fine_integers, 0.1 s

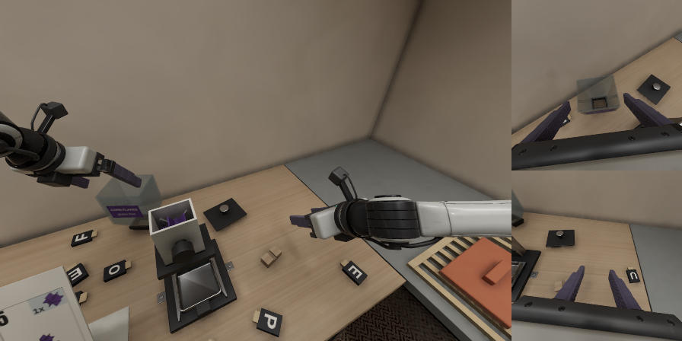R 485 -216 139, 68 14 -72, 20 -98 0, 58. L 618 285 228, 55 -9 -83, -17 -99 0, 128. Base. Camera 156 -16 561, 79 -15 -59, -19 -98 0
48466,-21628,13880,-28301,-2893,-11336,5815,61816,28491,22762,29473,-2455,8991,12784,0,0,0

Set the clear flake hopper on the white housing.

48516,-21682,13851,-28310,-2882,-11442,5815,61798,28523,22749,29480,-2439,8987,12784,-5,-1,-2
